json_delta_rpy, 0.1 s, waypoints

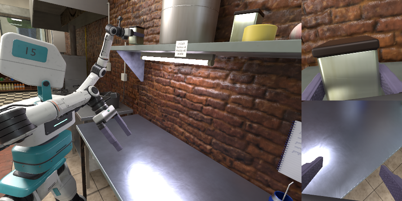R 521 -68 1147, 63 -1 -78, 0 -100 1, 128. L 408 610 1684, 54 84 -1, 84 -54 1, 84. Camera 714 -694 1522, -13 96 -26, 99 15 7

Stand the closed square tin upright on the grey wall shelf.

{"right": {"position": {"x": -0.3, "y": -0.4, "z": 0.1}, "rotation": {"roll": 0.0, "pitch": 0.2, "yaw": -0.2}}, "left": {"position": {"x": 2.1, "y": 19.6, "z": -0.1}, "rotation": {"roll": 0.4, "pitch": -0.1, "yaw": 3.7}, "grip": 0.57}}
